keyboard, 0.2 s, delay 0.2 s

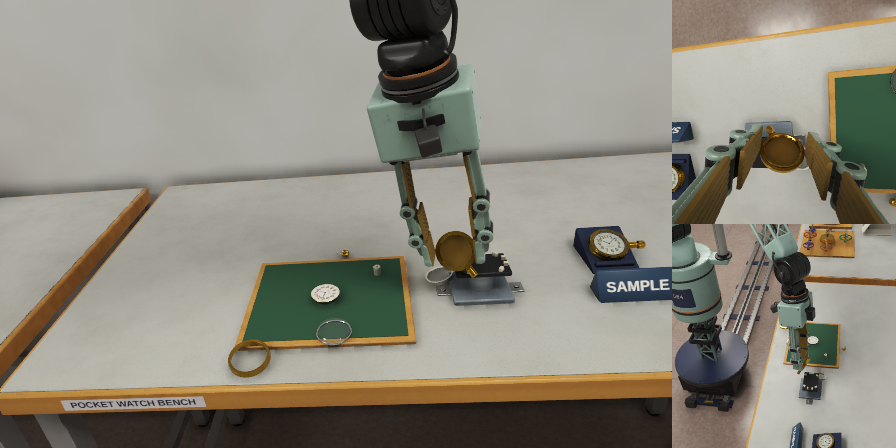R 130 377 600, 19 98 8, -95 16 28, 58. Camera 489, -5 48 88, 100 9 0

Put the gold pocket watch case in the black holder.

> d9 r1 w8 k12 q14 l3 x5
